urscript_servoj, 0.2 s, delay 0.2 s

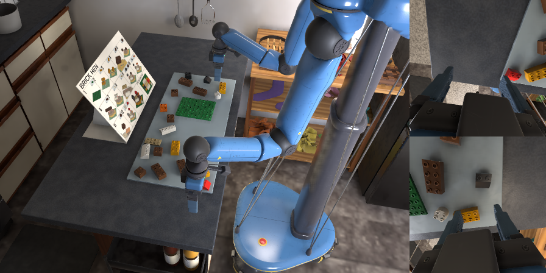R joints 11 0 111 0 -111 -15, 423 -286 982, 0 -1 -100, 7 -100 1, 63. L joints 35 4 110 0 -114 -35, 381 427 995, 0 0 -100, 0 -100 0, 94. Torso joints 820. Base. Camera 251 1058 1910, 12 -70 -71, -98 -19 2
servoj([0.1997, 0.0087, 1.9427, -0.0061, -1.9455, -0.2677]) # right
rq_move(84) # right
servoj([0.6139, 0.0680, 1.9147, 0.0006, -1.9820, -0.6137]) # left
rq_move(0) # left
set_torso([0.820])
set_base([0.000, 0.000, 0.0000])

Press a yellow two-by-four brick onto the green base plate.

servoj([0.1233, -0.0906, 1.9891, 0.0003, -1.9011, -0.2239]) # right
set_base([0.000, 0.000, 0.0001])
